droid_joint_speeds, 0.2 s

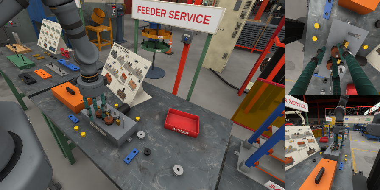R joints -87 83 43 122 -4 17 22, 386 178 904, 0 0 -100, 39 92 0, 47. Torso joints 850. Base. Camera 178 -286 1385, 60 53 -60, 70 -71 7

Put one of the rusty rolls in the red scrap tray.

[0.03, -0.03, -0.19, 0.05, -0.05, 0.16, -0.04, 0.72, 0.000, 0.000, 0.000, 0.00]
